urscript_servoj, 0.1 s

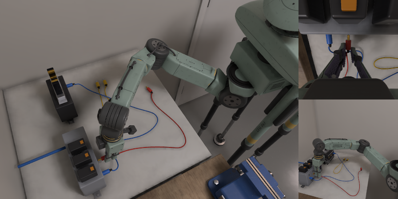R joints 41 105 -78 92 100 -96 47, 774 72 73, 13 1 -99, 12 -99 1, 13. Torso joints 580. Base. Camera 804 406 877, -25 -52 -81, -93 35 7
servoj([0.7072, 1.8378, -1.3669, 1.6078, 1.7472, -1.6731, 0.8148])
rq_move(226)
set_torso([0.580])
set_base([0.000, 0.000, 0.0000])

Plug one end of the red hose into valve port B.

servoj([0.6974, 1.8325, -1.3733, 1.5935, 1.7386, -1.6690, 0.8074])
rq_move(255)
